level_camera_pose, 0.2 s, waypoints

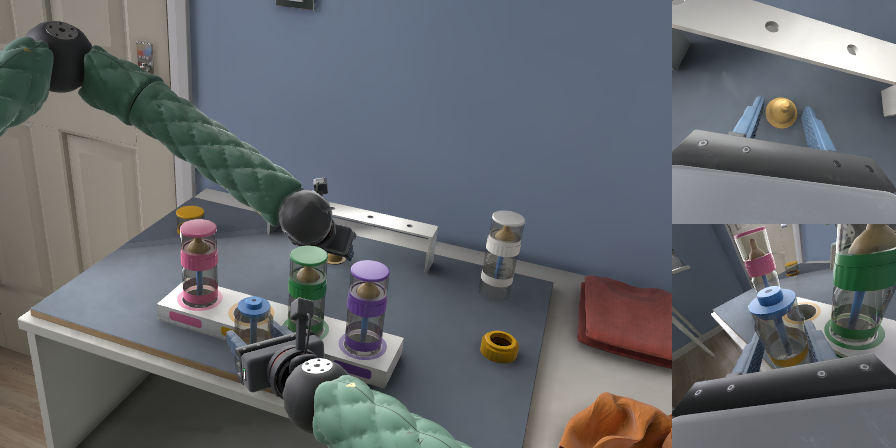R -83 602 808, -47 22 85, 88 1 48, 55. L 36 639 1139, 26 68 69, 93 0 -36, 53. Base. Camera 675, 3 45 89, 100 -6 0
R479650452453522585588501548055 L509660535526568569593500464053 B500500500

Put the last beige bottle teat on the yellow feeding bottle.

R479650452453522586588501548051 L509657535516590541593500464053
